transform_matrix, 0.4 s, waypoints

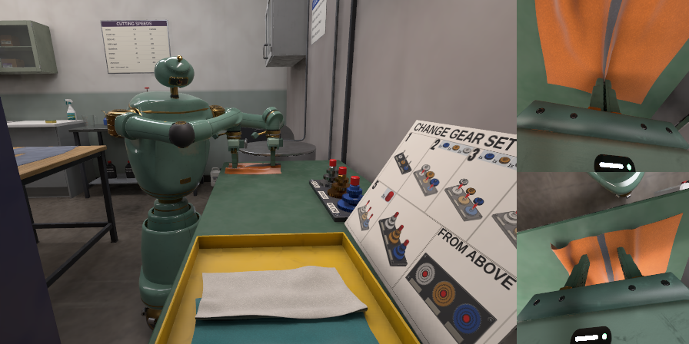R 373 132 24, 0 0 -100, -70 71 0, 52. L 488 265 25, 0 1 -100, -71 71 1, 2. Base. Camera 1299 -705 322, -66 71 -26, 73 68 -1
right matrix: -0.712 -0.702 0.003 0.373 -0.702 0.712 0.005 0.132 -0.005 0.001 -1.000 0.024; gripper: 0.052
left matrix: -0.709 -0.705 0.000 0.488 -0.705 0.709 0.007 0.265 -0.005 0.005 -1.000 0.025; gripper: 0.002
base: 0.000 0.000 0.000

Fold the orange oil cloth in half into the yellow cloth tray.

right matrix: -0.712 -0.702 0.004 0.366 -0.702 0.712 0.006 0.140 -0.007 0.002 -1.000 0.022; gripper: 0.036
left matrix: -0.709 -0.705 -0.001 0.488 -0.705 0.709 0.007 0.265 -0.004 0.005 -1.000 0.025; gripper: 0.000
